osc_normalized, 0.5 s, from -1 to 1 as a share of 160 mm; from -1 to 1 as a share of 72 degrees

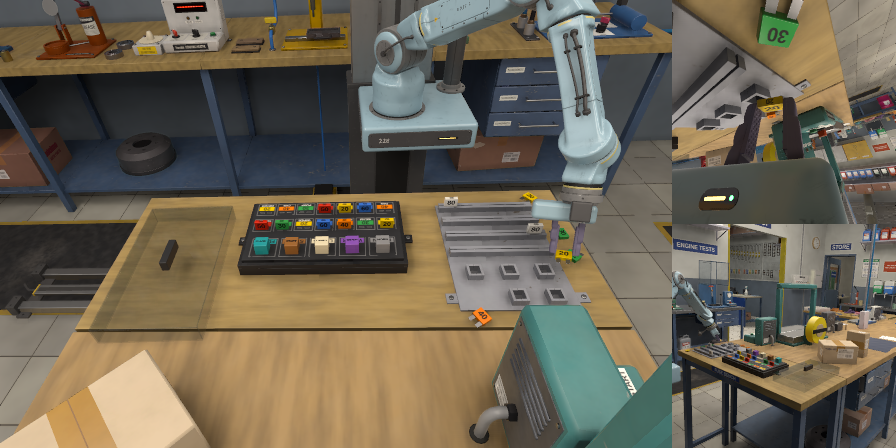R 667 264 917, 49 -7 -87, 39 91 14, 26. Base. Camera 1219 -158 1485, -75 -3 -66, 0 100 -5

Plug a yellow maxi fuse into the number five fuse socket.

[-0.138, -0.618, 0.122, 0.193, -0.053, -0.207, 0.54, 0.000, 0.000, 0.000]
